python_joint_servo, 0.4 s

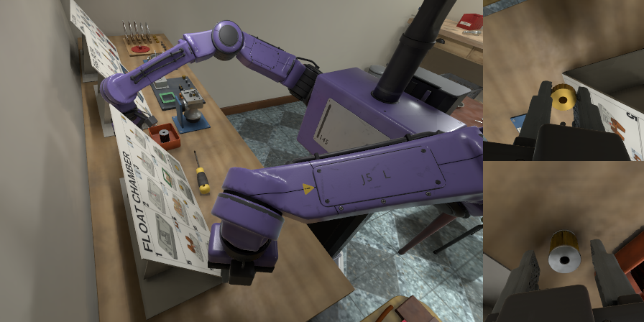R joints 120 33 25 60 -18 -81 64, 620 -401 46, 0 0 -100, -62 -78 0, 57. L joints 144 12 29 84 -4 -82 110, 550 152 174, 0 0 -100, 85 -53 0, 26. Torso joints 681. Base. Camera 658 273 603, -41 -58 -70, -86 50 9
right.servo_j([2.093, 0.570, 0.432, 1.041, -0.310, -1.415, 1.109])
right.gripper.move(0.057)
left.servo_j([2.517, 0.214, 0.502, 1.466, -0.063, -1.439, 1.916])
left.gripper.move(0.026)
torso.move(0.681)
base.move(0.000, 0.000, 0.000)

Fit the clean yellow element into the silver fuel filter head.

right.servo_j([2.054, 0.583, 0.461, 1.039, -0.350, -1.388, 1.109])
right.gripper.move(0.056)
left.servo_j([2.517, 0.214, 0.502, 1.467, -0.064, -1.437, 1.916])
left.gripper.move(0.020)
